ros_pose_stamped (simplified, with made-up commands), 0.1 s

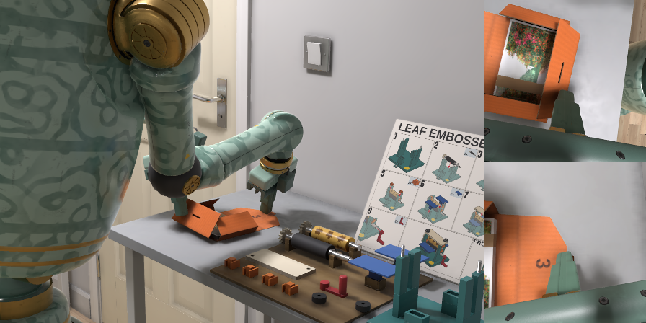R 578 -188 17, 31 28 -91, 94 -24 25, 0. L 416 -70 41, -17 -30 -94, -90 44 3, 0. Camera -857 -823 558, 87 42 -27, 44 -90 1
right_pose: {position: {x: 0.5775, y: -0.1880, z: 0.0167}, orientation: {x: -0.757, y: -0.618, z: -0.214, w: 0.008}}
right_gripper: {position: 0.0000}
left_pose: {position: {x: 0.4164, y: -0.0695, z: 0.0409}, orientation: {x: 0.521, y: -0.836, z: 0.081, w: 0.154}}
left_gripper: {position: 0.0000}

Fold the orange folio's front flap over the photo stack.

right_pose: {position: {x: 0.5761, y: -0.1858, z: 0.0102}, orientation: {x: -0.758, y: -0.617, z: -0.212, w: 0.014}}
left_pose: {position: {x: 0.4302, y: -0.0781, z: 0.0384}, orientation: {x: 0.524, y: -0.833, z: 0.062, w: 0.166}}
left_gripper: {position: 0.0002}
